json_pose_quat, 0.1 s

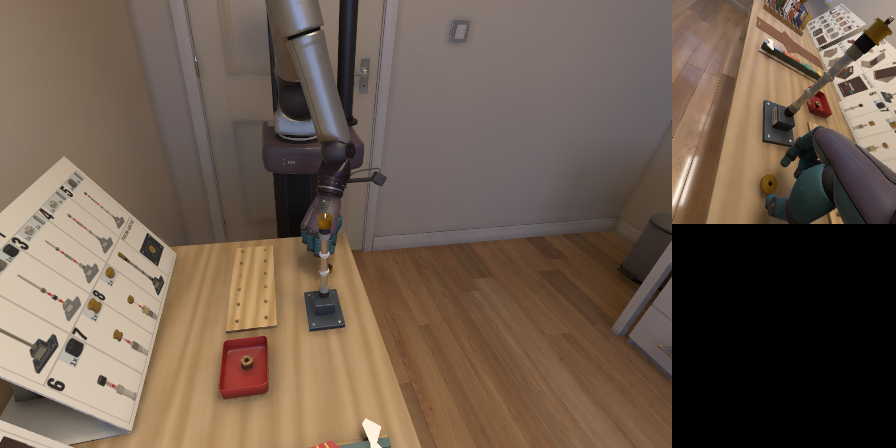R 421 26 46, 0 0 -100, 90 -45 0, 23, tips 16 20 125, 15 74 125, 6 44 74, -10 40 66, -22 39 60. Camera 1030 -80 533, -82 17 -54, 18 98 3
{"arm": {"position": [0.421, 0.026, 0.046], "rotation": [0.001, -0.850, -0.527, 0.001], "gripper": 0.023, "thumb": [0.016, 0.020, 0.125], "index": [0.015, 0.074, 0.125], "middle": [0.006, 0.044, 0.074], "ring": [-0.010, 0.040, 0.066], "little": [-0.022, 0.039, 0.060]}}

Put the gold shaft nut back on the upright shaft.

{"arm": {"position": [0.422, 0.025, 0.024], "thumb": [0.015, 0.020, 0.124], "index": [0.015, 0.073, 0.125], "ring": [-0.010, 0.041, 0.065], "little": [-0.021, 0.039, 0.059]}}
